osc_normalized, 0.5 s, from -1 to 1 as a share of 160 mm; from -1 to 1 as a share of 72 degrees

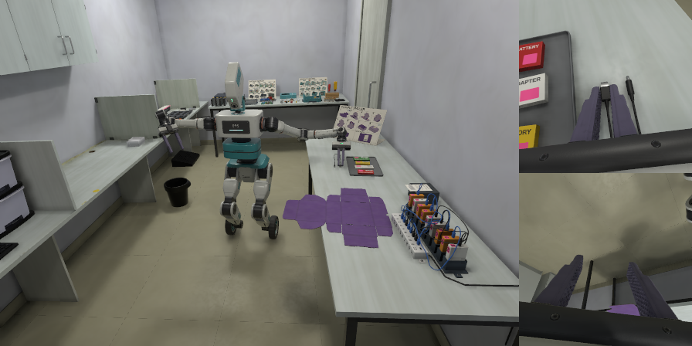R 427 -331 212, 33 47 -82, -82 57 0, 70. L 99 733 17, 71 0 -71, 0 -100 0, 15. Base. Camera 2152 694 860, -88 -24 -40, -24 97 -6

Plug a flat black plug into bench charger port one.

[0.000, 0.000, 0.000, 0.000, 0.000, 0.000, -0.09, -0.003, 0.000, 0.191, 0.000, 0.000, 0.000, 1.00, 0.000, 0.000, 0.000]
